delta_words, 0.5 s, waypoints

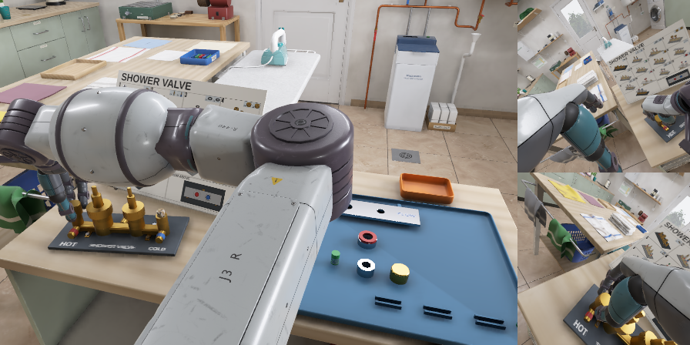R -397 476 663, 2 100 0, -15 1 99, 21, tips 22 36 153, 33 79 154, 8 77 154. L -561 233 646, 0 100 0, -22 0 -98, 119, tips 21 14 152, 30 -130 154, 6 -130 154. Camera 547, 0 51 86, 100 1 0

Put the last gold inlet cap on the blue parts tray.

R left 1 up 5 away 3 ccw 36 tipleft 1 close 15t502530489i498486496m500487495 L left 1 away 1 tipaway 0
